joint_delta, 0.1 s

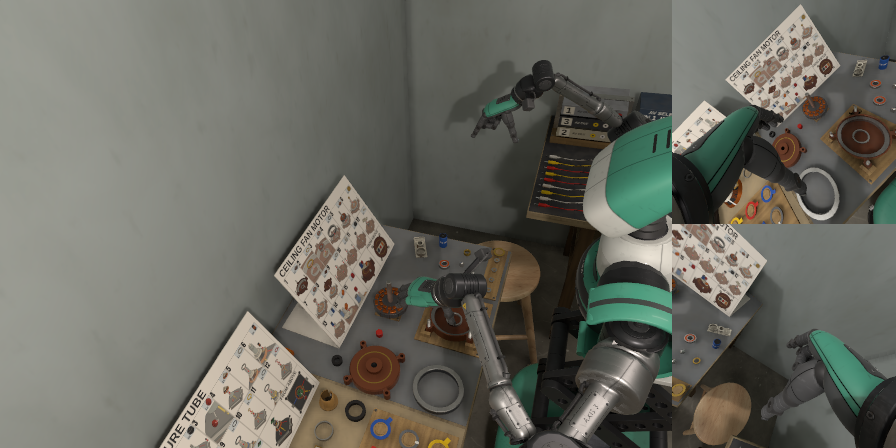R joints -10 75 52 122 81 -92 20, 403 -411 341, 0 0 -100, 100 0 0, 72, tips 15 -12 123, 15 106 124, 6 44 75, -10 40 66, -21 39 60. L joints 96 74 -76 133 77 -68 45, 431 167 259, -3 -8 -100, -95 32 0, 96, tips 15 12 123, 21 -106 124, 4 -106 125, -13 -107 122, -28 -104 102. Torso joints 238. Base. Camera 238 836 1235, 37 -62 -70, -91 -39 -13

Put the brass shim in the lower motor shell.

R500500500500500500500499t500500500i500500500m500500500r500500499l500500500 L459609500493580579333500 B500500500
